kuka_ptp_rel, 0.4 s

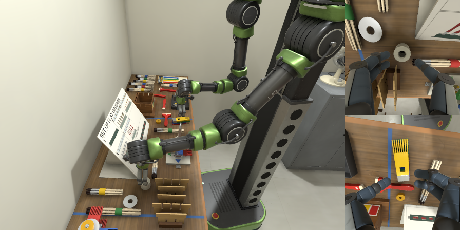R joints -7 -17 114 -41 -101 -89, 351 -258 79, 0 0 -100, 1 100 0, 44, tips 0 -31 129, 12 30 131, -12 30 131. L joints 3 29 58 38 -100 73, 616 181 76, 0 0 -100, -28 -96 0, 53, tips 0 35 145, 12 -34 147, -12 -35 146. Torso joints 723. Base. Camera 640 737 808, -19 -79 -59, -98 21 4

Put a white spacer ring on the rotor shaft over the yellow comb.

R: PTP_REL {A1 -0.20, A2 0.16, A3 -5.26, A4 0.47, A5 3.77, A6 3.47}
R: GRIP(44.1)
L: PTP_REL {A1 -0.05, A2 0.66, A3 -3.30, A4 -0.24, A5 2.11, A6 -1.59}
L: GRIP(53.1)
